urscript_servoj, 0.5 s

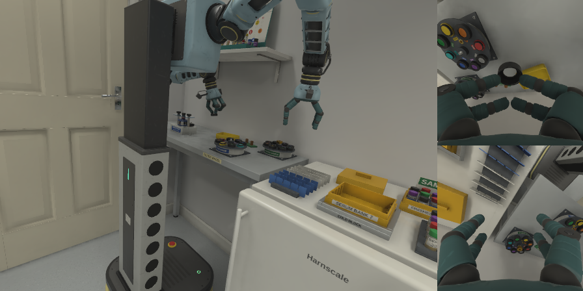R joints 61 120 -86 135 88 -55 -105, 275 -416 1051, 14 9 -99, -51 86 1, 83, tips 19 -49 131, 19 50 131, -19 50 131, -19 -50 131. L joints 40 43 -75 136 36 -86 -22, 321 54 1007, 26 -21 -94, 30 95 -13, 24, tips 19 20 110, 19 -20 109, -19 -9 104, -19 9 104. Torso joints 856. Base. Camera -475 -759 1130, 69 68 -25, 71 -69 11
servoj([1.0598, 2.0976, -1.4995, 2.3627, 1.5344, -0.9631, -1.8339]) # right
rq_move(66) # right
set_thumb([0.019, -0.049, 0.131]) # right
set_index([0.019, 0.050, 0.131]) # right
set_middle([-0.019, 0.050, 0.131]) # right
set_ring([-0.019, -0.050, 0.131]) # right
servoj([0.6942, 0.7431, -1.3131, 2.3821, 0.6269, -1.5079, -0.3822]) # left
rq_move(201) # left
set_thumb([0.019, 0.020, 0.110]) # left
set_index([0.019, -0.020, 0.109]) # left
set_middle([-0.019, -0.009, 0.104]) # left
set_ring([-0.019, 0.009, 0.104]) # left
set_torso([0.856])
set_base([0.000, 0.000, 0.0000])

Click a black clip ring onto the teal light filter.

servoj([1.0736, 2.0720, -1.4729, 2.3761, 1.5781, -0.9884, -1.7599]) # right
rq_move(170) # right
set_thumb([0.019, -0.026, 0.111]) # right
set_index([0.019, 0.027, 0.111]) # right
set_middle([-0.019, 0.027, 0.111]) # right
set_ring([-0.019, -0.027, 0.111]) # right
servoj([0.3859, 0.9085, -1.0492, 2.4564, 0.5943, -1.1649, 0.2665]) # left
rq_move(235) # left
set_thumb([0.019, 0.006, 0.100]) # left
set_index([0.019, 0.000, 0.094]) # left
set_middle([-0.019, -0.002, 0.099]) # left
set_ring([-0.019, 0.002, 0.100]) # left
